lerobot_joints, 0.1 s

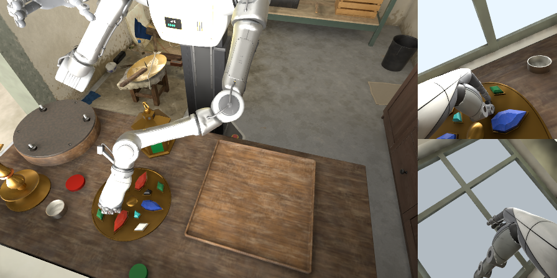R joints 56 21 -28 138 -10 -98 113, 594 -78 590, 73 67 -13, 67 -69 28, 104, tips 9 -10 133, 25 112 135, 7 113 135, -11 113 131. L joints 52 10 -60 67 17 -60 78, 747 -69 21, 3 -23 -97, -100 -7 -1, 2, tips 17 -38 134, 17 -64 135, 7 -48 68, -11 -47 60. Torso joints 716. Base. Camera 995 356 806, -60 -19 -77, -28 96 -2
{"right_j1.pos": 55.6, "right_j2.pos": 21.3, "right_j3.pos": -27.6, "right_j4.pos": 138.0, "right_j5.pos": -9.6, "right_j6.pos": -97.8, "right_j7.pos": 112.5, "right_grip.pos": 100, "right_thumb_x.pos": 8.8, "right_thumb_y.pos": -9.9, "right_thumb_z.pos": 133.1, "right_index_x.pos": 24.9, "right_index_y.pos": 112.2, "right_index_z.pos": 134.9, "right_middle_x.pos": 6.5, "right_middle_y.pos": 112.7, "right_middle_z.pos": 135.3, "right_ring_x.pos": -11.4, "right_ring_y.pos": 113.1, "right_ring_z.pos": 131.3, "left_j1.pos": 51.7, "left_j2.pos": 10.0, "left_j3.pos": -60.5, "left_j4.pos": 67.0, "left_j5.pos": 16.8, "left_j6.pos": -60.2, "left_j7.pos": 78.3, "left_grip.pos": 1, "left_thumb_x.pos": 16.6, "left_thumb_y.pos": -38.4, "left_thumb_z.pos": 133.7, "left_index_x.pos": 17.0, "left_index_y.pos": -64.1, "left_index_z.pos": 134.9, "left_middle_x.pos": 6.9, "left_middle_y.pos": -48.2, "left_middle_z.pos": 68.0, "left_ring_x.pos": -10.8, "left_ring_y.pos": -46.6, "left_ring_z.pos": 60.4, "t1.pos": 716.3, "forward.pos": 0.0, "left.pos": 0.0, "turn_left.pos": 0.0}

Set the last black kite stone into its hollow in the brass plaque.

{"right_j1.pos": 55.6, "right_j2.pos": 21.3, "right_j3.pos": -27.6, "right_j4.pos": 138.0, "right_j5.pos": -9.5, "right_j6.pos": -97.8, "right_j7.pos": 112.5, "right_grip.pos": 100, "right_thumb_x.pos": 8.8, "right_thumb_y.pos": -9.9, "right_thumb_z.pos": 133.1, "right_index_x.pos": 24.9, "right_index_y.pos": 112.2, "right_index_z.pos": 134.9, "right_middle_x.pos": 6.5, "right_middle_y.pos": 112.7, "right_middle_z.pos": 135.4, "right_ring_x.pos": -11.4, "right_ring_y.pos": 113.1, "right_ring_z.pos": 131.4, "left_j1.pos": 51.6, "left_j2.pos": 10.0, "left_j3.pos": -60.5, "left_j4.pos": 67.0, "left_j5.pos": 16.9, "left_j6.pos": -60.3, "left_j7.pos": 78.3, "left_grip.pos": 0, "left_thumb_x.pos": 16.6, "left_thumb_y.pos": -39.9, "left_thumb_z.pos": 133.2, "left_index_x.pos": 17.5, "left_index_y.pos": -62.6, "left_index_z.pos": 134.4, "left_middle_x.pos": 6.9, "left_middle_y.pos": -48.2, "left_middle_z.pos": 67.9, "left_ring_x.pos": -10.8, "left_ring_y.pos": -46.6, "left_ring_z.pos": 60.4, "t1.pos": 716.2, "forward.pos": 0.0, "left.pos": -0.1, "turn_left.pos": 0.0}
